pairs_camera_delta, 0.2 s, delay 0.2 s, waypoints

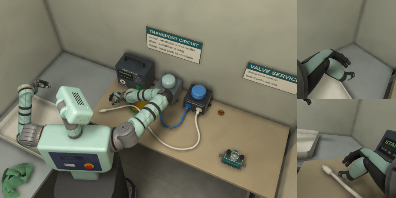R -243 20 1854, -52 65 56, -43 -76 48, 24, tips 13 21 105, 20 57 105, 5 58 105. L -629 -86 1741, 65 6 76, 65 47 -60, 23, tips 13 -21 104, 20 -57 106, 5 -57 105. Base. Camera 1569, -3 -60 -80

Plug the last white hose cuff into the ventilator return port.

R: position x=-18 y=+16 z=+22 rotation rx=-0.5 ry=-0.1 rz=-2.5 grip=+1 thumb thumb_x=+0 thumb_y=+0 thumb_z=+0 index index_x=+0 index_y=+1 index_z=+0 middle middle_x=+0 middle_y=+0 middle_z=+0 | L: position x=-1 y=+0 z=+0 rotation rx=+0.0 ry=+0.3 rz=-0.2 grip=-1 thumb thumb_x=+0 thumb_y=+1 thumb_z=+0 index index_x=+0 index_y=+0 index_z=+0 middle middle_x=+0 middle_y=+0 middle_z=+0 | base forward=+0 left=+0 turn_left=+0.0
